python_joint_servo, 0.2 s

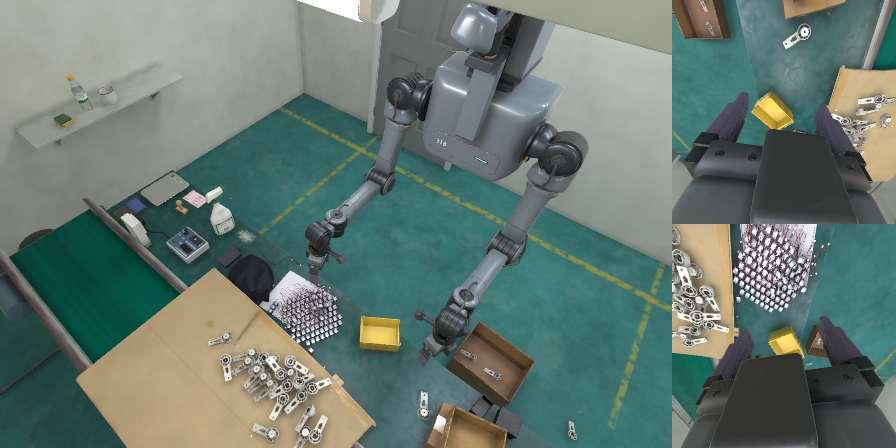R joints 10 1 -2 89 7 -99 66, 490 -250 336, 0 0 -100, -95 -33 0, 94. L joints 11 0 -3 88 6 -99 72, 499 228 344, 1 -1 -100, 96 -26 1, 94. Torso joints 757. Base. Camera 1039 263 1502, -50 -40 -77, -63 78 0
right.servo_j([0.166, 0.009, -0.027, 1.554, 0.115, -1.720, 1.151])
right.gripper.move(0.094)
left.servo_j([0.194, -0.002, -0.054, 1.544, 0.102, -1.734, 1.256])
left.gripper.move(0.094)
torso.move(0.757)
base.move(0.000, 0.000, 0.000)

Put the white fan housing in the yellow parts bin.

right.servo_j([0.168, 0.011, -0.028, 1.554, 0.114, -1.720, 1.151])
left.servo_j([0.195, -0.004, -0.053, 1.543, 0.102, -1.733, 1.255])
base.move(-0.001, 0.002, 0.001)
